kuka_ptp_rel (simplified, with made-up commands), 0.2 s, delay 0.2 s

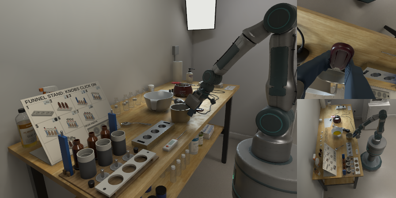R joints 15 -2 141 23 16 -32, 439 -80 61, 45 -1 -89, 5 100 2, 32. Torso joints 107. Base. Camera 85 952 484, 50 -81 -29, -86 -52 -4

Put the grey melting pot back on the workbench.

PTP_REL {A1 -0.07, A2 -0.07, A3 -0.02, A4 -0.25, A5 0.06, A6 0.32}
GRIP(46.9)
